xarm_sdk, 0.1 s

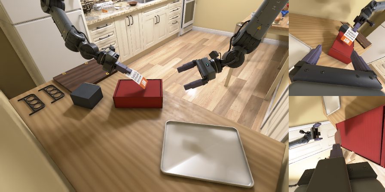R 235 8 1027, -13 88 -46, 11 -45 -89, 0. L 209 270 1030, 40 -84 -37, -83 -51 25, 94. Base. Camera 809 366 1430, -69 -34 -64, -40 92 -6
right.set_servo_cartesian([234.6, 8.3, 1027.1, -117.5, -2.2, 9.8])
right.set_gripper_position(3)
left.set_servo_cartesian([209.1, 270.1, 1030.4, 146.2, -63.6, -27.6])
left.set_gripper_position(850)
base.move(0.0, 0.0, 0.0)

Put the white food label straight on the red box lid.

right.set_servo_cartesian([233.7, 25.0, 1027.2, -118.1, -1.3, 18.3])
right.set_gripper_position(0)
left.set_servo_cartesian([209.1, 270.2, 1030.5, 146.2, -63.6, -27.6])
base.move(0.2, 0.0, 0.0)
